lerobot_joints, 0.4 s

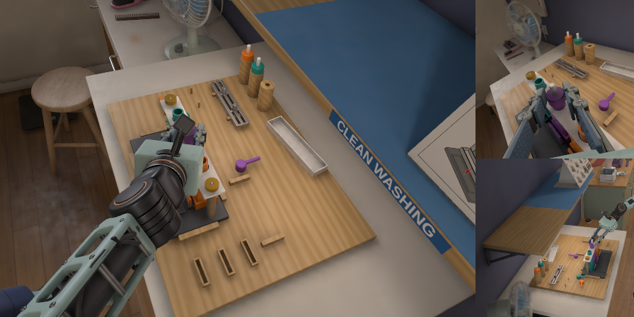R joints 97 63 89 129 -17 14 -56, 529 -26 170, 68 59 -43, 65 -76 0, 32. Torso joints 308. Base. Camera 250 -398 671, 48 41 -78, 72 -69 8
{"j1.pos": 96.9, "j2.pos": 63.1, "j3.pos": 88.7, "j4.pos": 129.0, "j5.pos": -17.0, "j6.pos": 13.8, "j7.pos": -56.5, "grip.pos": 23, "t1.pos": 307.8, "forward.pos": 0.0, "left.pos": 0.0, "turn_left.pos": 0.0}

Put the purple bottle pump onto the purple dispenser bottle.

{"j1.pos": 96.9, "j2.pos": 63.1, "j3.pos": 88.7, "j4.pos": 129.0, "j5.pos": -17.0, "j6.pos": 13.8, "j7.pos": -56.5, "grip.pos": 34, "t1.pos": 307.8, "forward.pos": 0.0, "left.pos": 0.0, "turn_left.pos": 0.0}
